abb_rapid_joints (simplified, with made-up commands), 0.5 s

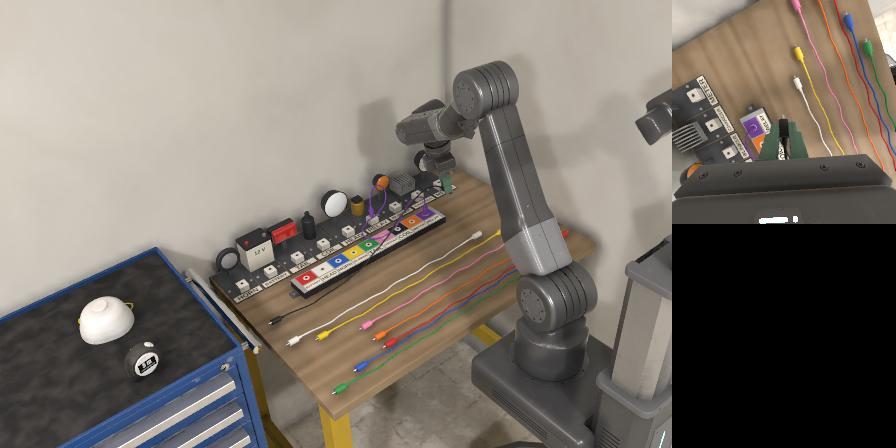R joints 9 43 76 -11 64 -73, 581 -191 167, -7 -17 -98, -93 36 0, 13. Torso joints 465. Base. Camera -547 873 1205, 68 -42 -59, -58 -81 -9
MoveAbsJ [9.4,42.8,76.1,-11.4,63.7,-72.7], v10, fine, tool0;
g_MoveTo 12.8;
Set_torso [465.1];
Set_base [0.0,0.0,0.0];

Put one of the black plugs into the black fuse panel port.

MoveAbsJ [10.3,41.4,70.0,7.7,65.6,-69.1], v200, fine, tool0;
g_MoveTo 0.0;
Set_base [0.1,0.0,0.0];
